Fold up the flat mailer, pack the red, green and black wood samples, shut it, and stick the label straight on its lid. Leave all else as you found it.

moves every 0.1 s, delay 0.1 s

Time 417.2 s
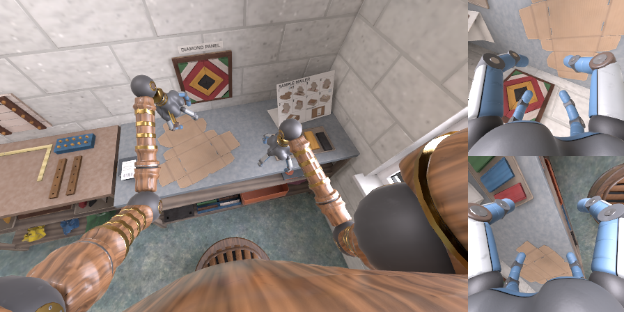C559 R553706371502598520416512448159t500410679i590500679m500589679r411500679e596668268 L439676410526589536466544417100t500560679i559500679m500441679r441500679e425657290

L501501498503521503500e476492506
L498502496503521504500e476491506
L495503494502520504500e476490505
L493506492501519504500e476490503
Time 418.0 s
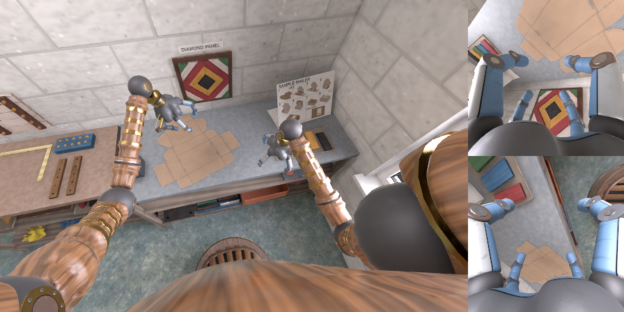C559 R553706371502598520416512448159t500410679i590500679m500589679r411500679e596667268 L437682406534591523420541456100t500560679i559500679m500441679r441500679e404651291

L486513485499515502500e478491498
L485515484499515501500e479492497
L485516483499514501500e480492496
L484515482498512501500e481492496
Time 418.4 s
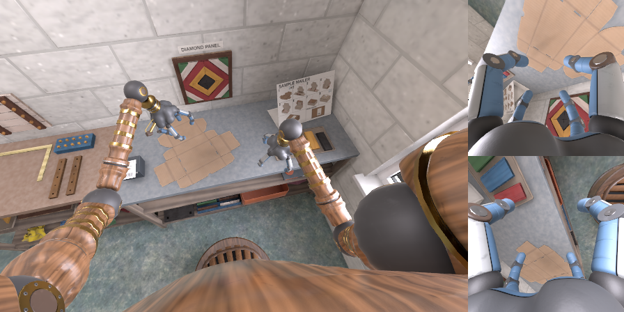C559 R553706371502598520416512448159t500410679i590500679m500589679r411500679e597668268 L432689399535593513410537476100t500560679i559500679m500441679r441500679e395648289

L483515481498512501500e481491496
L482514482498512501500e482491497
L479511483498511502500e482490498
L475509485499511503500e481488499
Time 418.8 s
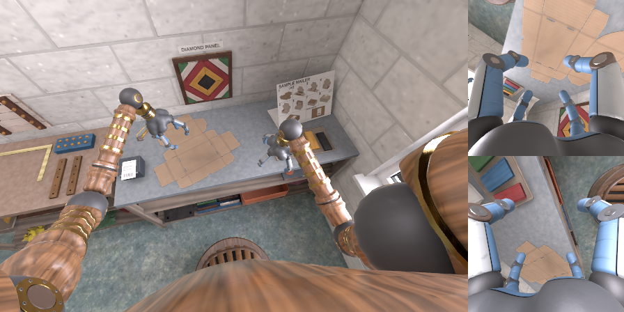C559 R553706371502598520416512448159t500410679i590500679m500589679r411500679e597668268 L424696392535594505407535493100t500560679i559500679m500441679r441500679e387645285

L471504489499511504500e481486501
L471500492500510505500e483486503
L474497495500508506500e485486504
L476495497500507505500e488486504
